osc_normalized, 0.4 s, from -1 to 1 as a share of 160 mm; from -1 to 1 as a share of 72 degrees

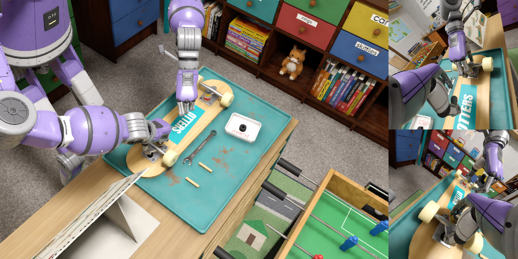R 421 4 58, 0 0 -100, 0 100 0, 56, tips 14 12 124, 24 81 125, 7 84 125, -10 43 56. L 422 133 110, 0 0 -100, -64 76 0, 12, tips 17 -27 106, 18 -65 108, 6 -43 74, -10 -40 66. Base. Camera 827 -478 967, -30 53 -79, 80 59 9

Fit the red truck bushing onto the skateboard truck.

[0.000, 0.000, -0.015, 0.000, 0.000, 0.000, 0.12, -0.004, -0.097, 0.014, 0.006, 0.042, 0.001, -0.003, 0.055, 0.012, 0.000, 0.000, 0.000, 0.000, 0.000, 0.000, 0.000, 0.000, 0.000, 0.91, 0.002, -0.022, -0.007, 0.005, 0.018, -0.002, 0.000, 0.001, -0.013, 0.000, 0.000, -0.013, 0.000, 0.000, 0.000]
